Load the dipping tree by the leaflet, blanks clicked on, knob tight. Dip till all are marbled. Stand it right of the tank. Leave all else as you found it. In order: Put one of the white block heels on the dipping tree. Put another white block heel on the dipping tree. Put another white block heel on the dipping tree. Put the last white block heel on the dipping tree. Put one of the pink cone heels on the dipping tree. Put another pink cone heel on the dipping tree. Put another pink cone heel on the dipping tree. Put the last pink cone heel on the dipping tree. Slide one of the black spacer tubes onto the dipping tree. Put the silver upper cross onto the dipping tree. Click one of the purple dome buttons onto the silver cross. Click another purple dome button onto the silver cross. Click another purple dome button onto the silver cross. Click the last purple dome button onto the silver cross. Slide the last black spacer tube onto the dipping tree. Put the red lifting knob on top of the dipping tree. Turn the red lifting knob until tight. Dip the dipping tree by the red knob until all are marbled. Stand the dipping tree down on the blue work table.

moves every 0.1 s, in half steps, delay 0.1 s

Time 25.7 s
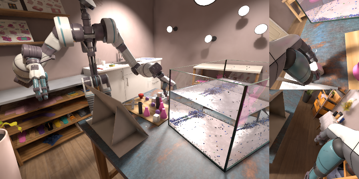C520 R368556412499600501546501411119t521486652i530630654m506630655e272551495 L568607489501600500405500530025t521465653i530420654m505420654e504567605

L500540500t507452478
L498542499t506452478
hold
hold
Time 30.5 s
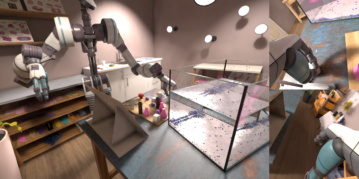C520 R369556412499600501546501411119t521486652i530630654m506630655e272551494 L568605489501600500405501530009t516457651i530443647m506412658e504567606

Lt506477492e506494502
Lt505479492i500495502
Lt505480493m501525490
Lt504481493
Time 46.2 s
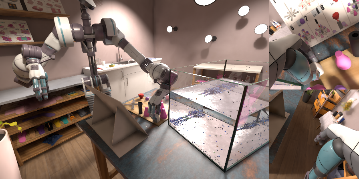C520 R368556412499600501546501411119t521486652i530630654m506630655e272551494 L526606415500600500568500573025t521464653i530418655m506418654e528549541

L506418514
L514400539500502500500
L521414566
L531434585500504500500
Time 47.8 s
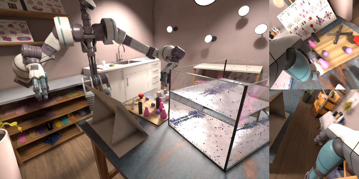C520 R368556412500600501546501411119t521486652i530630654m506630655e272551495 L562577484499600500575501567025t521464653i530419655m506418655e548523603

L570526584501506498500
L571536580
L571546575502504501500
L563560565502504501500e497496512
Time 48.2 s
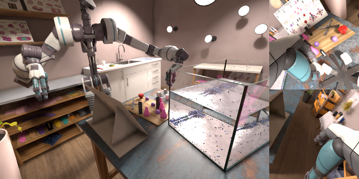C520 R368556412500600501546501411119t521486652i530630654m506630655e272551495 L577584501499600499577501564025t521464653i530419655m506418655e548519611

L552572554
L533572532502502499500
L513562514
L502536501
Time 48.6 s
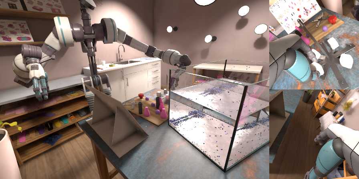C520 R368556412499600501546501411119t521486652i530630654m506630655e272551495 L585599509499600500578501563025t521464653i530419655m506418655e546522610

hold
hold
hold
L500506506
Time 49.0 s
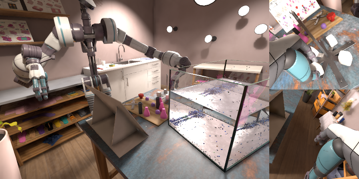C520 R368556412499600501546501411119t521486652i530630654m506630655e272551494 L585600509500600500578500563025t521464653i530419655m506418655e546523610

L502512509
L501516504
L499514498
L499514498
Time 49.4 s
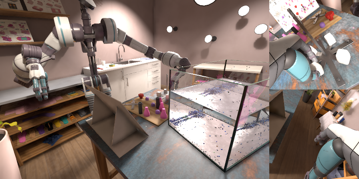C520 R368556412499600501546501411119t521486652i530630654m506630655e272551495 L585603510500600500578500563025t521464653i530419655m506418655e545524609

L500514500
hold
hold
hold
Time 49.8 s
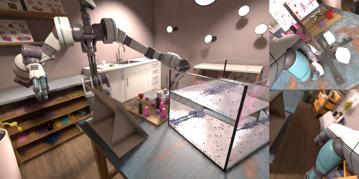C520 R368556412499600501546501411119t521486652i530630654m506630655e272551495 L585605510500600500578500563025t521464653i530419655m506418655e545525609

hold
L500514500t503470490i500521493m500510496
L500528500t504464486i499525491m500512495
L500536500t505463486m500513495
L499546502t505462485
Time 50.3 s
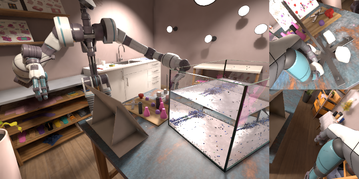C520 R368556413500600501546501411119t521486652i530630654m506630655e272550495 L585606510500600500578500563025t521464653i530419655m505419654e544526608

L499548502m501512496
hold
hold
hold
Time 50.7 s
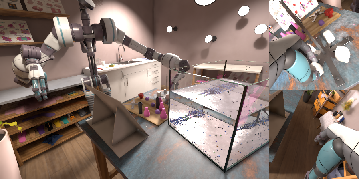C520 R367557413500600501546501411119t521486652i530630654m506630655e272551495 L585607510500600500578500563025t521464653i529419654m505419654e544527608

L500514500t505464486i500523492m501511496
L500488500t504466488i500522493m501510497
L500484500t504468489i500520493m501509497
Lt504470490i499519494
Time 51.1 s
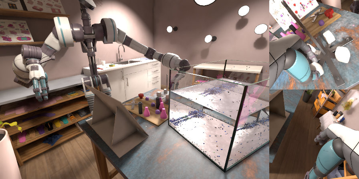C520 R369556412499600501546501411119t521486652i530630654m506630655e272551494 L585606510499600501578500563025t521464653i530419655m506418654e545526609

Lt503471490
Lt503472491i499519494
Lt503473491m501509497
Li500518494
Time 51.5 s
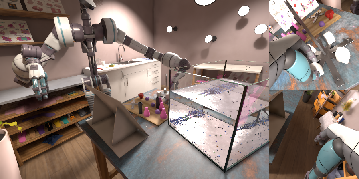C520 R368556412500600501546501411119t521486652i530630654m506630655e272551494 L585605510500600500578500563025t521464653i530419655m506418654e545525609

L500500500t501483495i500511497m500505498
L500504500t500497500i500502500m500501500
L500506500t500501500i499500500m500499500
L499504502i499499500
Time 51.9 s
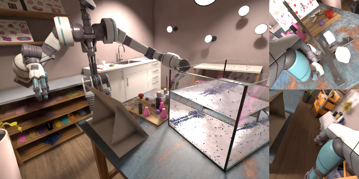C520 R368556412499600501546501411119t521486652i530630654m506630655e272551494 L585606510500600500578500563028t521466654i530418655m506418655e544526609

Lt500500499m500499500
Li500499500m500499500
Lt500503500i500496500m500496500
Lt500509500i500492499m500492499
L495488496t500504500i500497499m500497499
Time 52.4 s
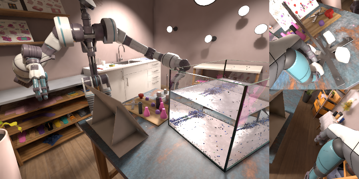C520 R368556412499600501546501411119t521486652i530630654m506630655e272551495 L585606510500600500578500563036t521469653i529413655m506413655e544526609

L487452488t500504500i500497500m500496500
L474426472500498500500t500504500i500496500m500495500e515466514
L456432450500496500500t500508500i500492500m500491500
L436452433500496500500i500494500m500494500
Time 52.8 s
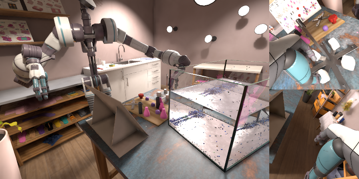C520 R368556412499600501546501411119t521486652i530630654m506630655e272551494 L579594504500600501577499564049t521476653i529407655m506406654e547521611

L428464422499496502500m500498500
L429472420499496502500
L427480420498496501500
L425484419498496499500
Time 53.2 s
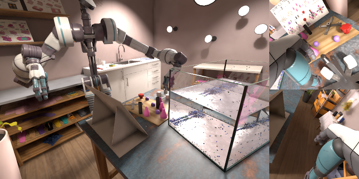C520 R368556412499600501546501411119t521486652i530630654m506630655e272551494 L564588487500600501575500566055t521480653i529404655m506404654e546525604

L425488419500496500500
L425490419499496502500
L425492419498496501500
L425494419498496499500
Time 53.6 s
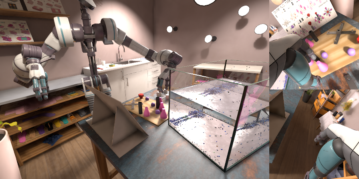C520 R368556412499600501546501411119t521486652i530630654m506630655e272551494 L548585470500600501573500568055t521480653i529404655m506404654e545533593

L425498419498496499500
L425500419498496501500
L425504419499494502500
L425506419500494500500
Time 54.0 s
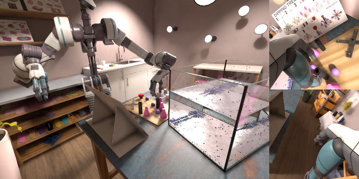C520 R368556412499600501546501411119t521486652i530630654m506630655e272551494 L532585453500600501570500571055t521480653i529404655m506404654e541541578

L425510419498496499500
L426516422498496499500
L433528428498496499500
L447530442498496499500
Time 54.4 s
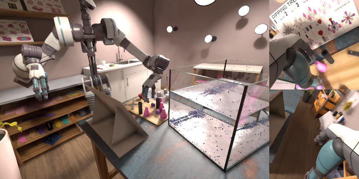C520 R368556412499600501546501411119t521486652i530630654m506630655e272551494 L517589436500600501568499573055t521480653i529404655m506404654e534548563

L473520470
hold
hold
hold
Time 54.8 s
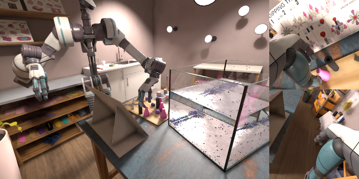C520 R368556412499600501546501411119t521486652i530630654m506630655e272551494 L513592432500600500567500574056t521480653i529404655m506404654e532549560

hold
L498534499
L498568499
L498580501
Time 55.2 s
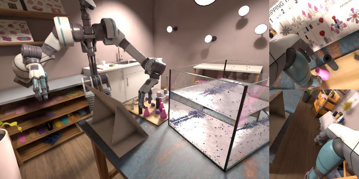C520 R368556412499600501546501411119t521486652i530630654m506630655e272551494 L513599433500600500568500574056t521480653i529404655m506404654e530552560

L502564501t501497500i500502500m500501500
L502546501t501494500i500505500m500504500
L500528500m500504500
L498512499t500496500i501505500m500504500
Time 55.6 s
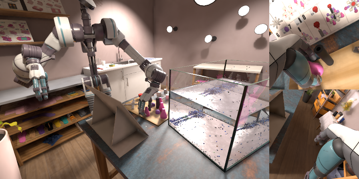C520 R368556412499600501546501411119t521486652i530630654m506630655e272551494 L513609432500600500568500574047t522475653i529408655m506407654e528554560

Lt500496500i501505500m500504500
L500500500i500505500m500504500
Lt500497500i500505500m500504500
Lt500496500i500505500m500504500
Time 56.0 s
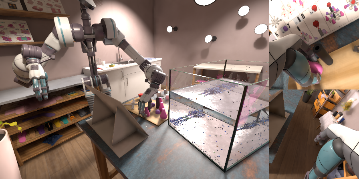C520 R368556412499600501546501411119t521486652i530630654m506630655e272551494 L513609432500600500568500574039t522472653i530414655m506412654e528554560

Li500505500m500504500
Lt500501500i500500499m500504500
Li500499500m500504501
Lm500504501
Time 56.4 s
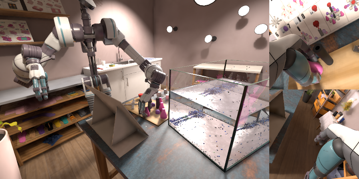C520 R368556412499600501546501411119t521486652i530630654m506630655e272551494 L513609432500600500568500574036t522472653i530415654m506416654e528554560

Lt500498500m500499500
Lt500490499i500505499m500501499
L500494500t501485497i500508498m500502498
L503458503t500488497
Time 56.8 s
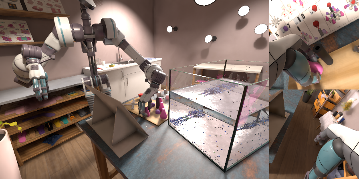C520 R368556412499600501546501411119t521486652i530630654m506630655e272551494 L513609433500600500568500574033t522470653i530416655m506416654e528554561

L512416509t501487497i499508498m500505498
L529402522t501485496i499510497m501506498
L545414539t501483496i499512497m501507498
L560432552t501480495i500513497
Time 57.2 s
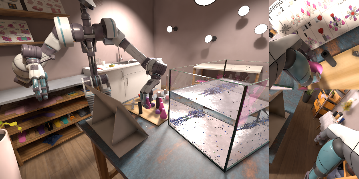C520 R368556412500600501546501411119t521486652i530630654m506630655e272551494 L519591437501600500567500574032t522469653i530416654m506417654e535548565

L569446558t502478494i500514496m500508497
L576460564t502476494i500515496
L579468567t502475493i499516495m500510497
L581478568
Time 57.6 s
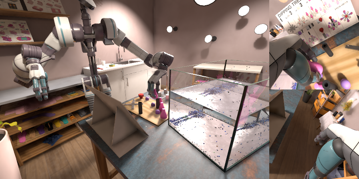C520 R368556412500600501546501411119t521486652i530630654m506630655e272551495 L534581450500600499567500574031t521468653i530417654m505418654e542539577

L581486568502498501500
L583494568
L583498568
L583506568
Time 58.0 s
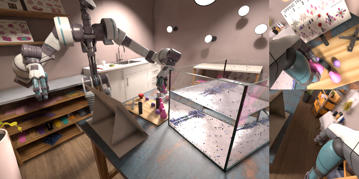C520 R368556412500600501546501411119t521486652i530630654m506630655e272551495 L551579465500600500567500574031t521468653i530417654m505418654e546532589

L583512568
L581520568500498500500
L579526567
L576538564
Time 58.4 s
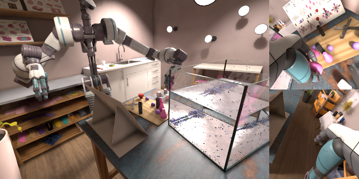C520 R368556412500600501546501411119t521486652i530630654m506630655e272551495 L569583479500600499566501575031t521468653i530417654m505418654e547527599

L573550559
L559566549
L544576537
L525572521
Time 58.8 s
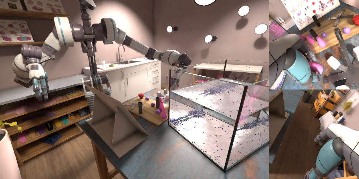C520 R368556412500600501546501411119t521486652i530630654m506630655e272551495 L582596490499600499566501575031t521469653i530417654m505418654e545529601

L512556509
L502530501
L498510499
hold
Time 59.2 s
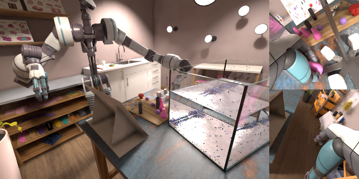C520 R368556412499600501546501411119t521486652i530630654m506630655e272551494 L583604491500600500566501575031t521468653i530417654m505418654e544531599

hold
L501506502
L501514504
L499516502
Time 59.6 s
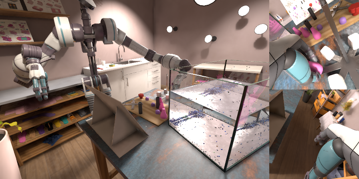C520 R368556412499600501546501411119t521486652i530630654m506630655e272551494 L583605492500600500566500575031t521469653i530417654m505418654e544531600

L499514496
L501512496
L500514500
hold
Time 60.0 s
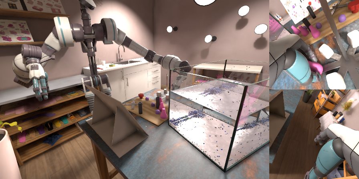C520 R368556412499600501546501411119t521486652i530630654m506630655e272551494 L583608492500600500566500575031t522469653i530417654m505418654e543533599

hold
hold
L500500500
L500502500t502470491i500519495m501511496
L500514500t503460485i500525491m501514494
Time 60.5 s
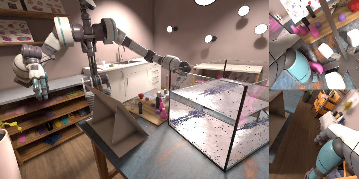C520 R368556412499600501546501411119t521486652i530630654m506630655e272551494 L583609492500600500566500575030t521469653i530417654m505418654e543533598

L500528500t504459485i500526491m501515494
L500536500t504458484i499526491m501516494
L499548502t505457483i498527490m501514495
L500550500
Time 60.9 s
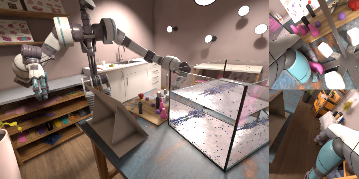C520 R367556413500600501546501411119t521486652i530630654m506630655e272551495 L583610492501600499566500575030t521468653i531418654m506419654e542534597

hold
L500548500
hold
L500544500t505459486i499525492
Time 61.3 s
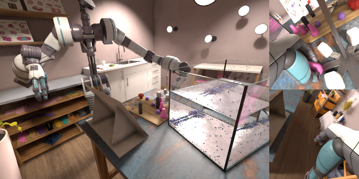C520 R367557413500600501546501411119t521486652i530630654m506630655e272551495 L583610492501600499566500575030t521469653i530418654m506419653e542534597

L500518500t504463488i499523493m500512497
L500492500t504466489i499521494m500511497
L501488498t504468490i500519494m501510497
L501488498t503469491
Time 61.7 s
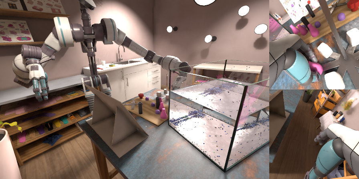C520 R369556412499600501546501411119t521486652i530630654m506630655e272551494 L583609492500600500566500575030t521468653i530418655m505419654e543534599

Lt503471491i499518494
hold
Lt502472492
hold
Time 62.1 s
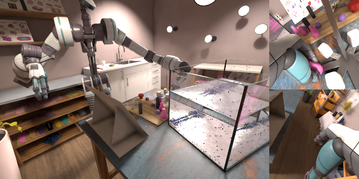C520 R368556412500600501546501411119t521486652i530630654m506630655e272551494 L583608492500600500566500575030t521468653i530418655m506419655e543534599

L502500501t501483496i499510497m500506498
L500506500t500497500i500502500m500501500
L498508499t500500499i500499500m500499500
L498506501t500501500
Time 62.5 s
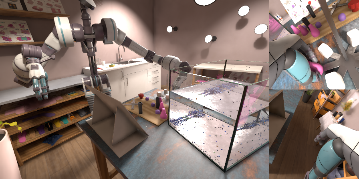C520 R368556412500600501546501411119t521486652i530630654m506630655e272551494 L583609492500600499566500575032t522470654i530418655m506418655e543534598

Li500498500m500498500
Lt500501500i500498500m500498500
Lt500503500i500495500m500495500
Lt500506500i500493500m500492500
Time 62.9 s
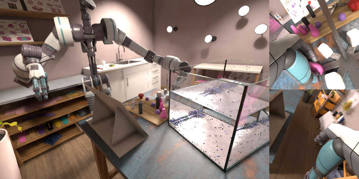C520 R368556412499600501546501411119t521486652i530630654m506630655e272551494 L583609492500600500566500575036t521472653i530415655m506415655e543534598

L500488500t500509500i500491500m500491500
L500452500t500505500e513472514
L496424499500496500500t500499500i500499500m500499500
L489422495500488500500t501500500i500499500m500498500
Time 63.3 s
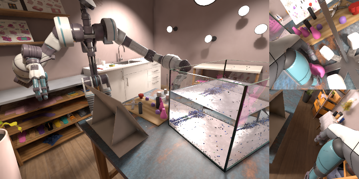C520 R368556412500600500546501411119t521486652i530630654m506630655e272550494 L583600491501600499565500576051t521478653i530407655m506407655e545529601

L476442489501480502500t500502500i500498500m500497500
L468460481501470502500t500503500
L461474475500464500500
L455486475500462500500
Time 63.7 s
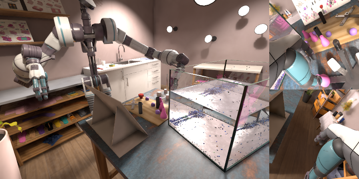C520 R368556412499600501546501411119t521486652i530630654m506630655e272551495 L577591488500600501549499587055t521480653i530405655m506404655e545525608

L455488473498462499500
L454494473498462501500
L454496473499462502500
L454496471500462500500
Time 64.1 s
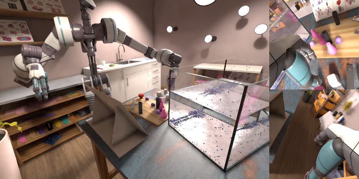C520 R368556412499600501546501411119t521486652i530630654m506630655e272551495 L567589482500600501522499597055t521480653i530405655m506404655e544524613

L454496471498462499500
L454498473498460499500
L454500473500460500500
L454502473500462500500
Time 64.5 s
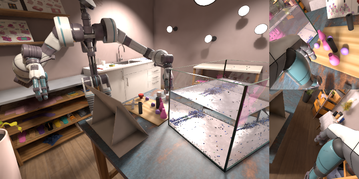C520 R368556412499600501546501411119t521486652i530630654m506630655e272551495 L557588476500600501494499600055t521480653i530405655m506404655e540529613

L454504471500462500500
L455506473500462500500
L457508474500462500500
L461514475500464500500
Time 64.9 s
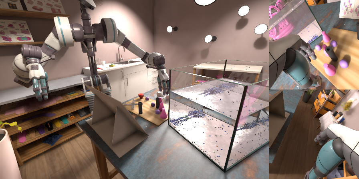C520 R368556412499600501546501411119t521486652i530630654m506630655e272550495 L548589470500600500466499594055t521480653i530405655m506404655e533542609

L468516479501470498500
L482512489501484498500
hold
hold
